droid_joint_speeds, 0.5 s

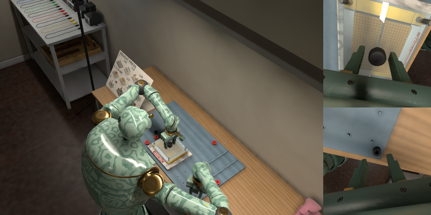R joints 121 71 -125 141 118 -98 68, 301 -295 924, -12 -7 -99, 50 -86 0, 39. L joints 106 20 -100 115 122 -96 33, 385 37 949, 0 0 -100, -100 1 0, 49. Torso joints 295. Base. Camera -317 -775 2354, 43 55 -71, 80 -59 2

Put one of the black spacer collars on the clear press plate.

[0.00, 0.00, 0.00, 0.00, 0.00, 0.00, 0.00, 0.65, 0.16, 0.01, 0.06, 0.00, 0.21, -0.06, -0.01, 0.55, 0.000, 0.000, 0.000, 0.000]
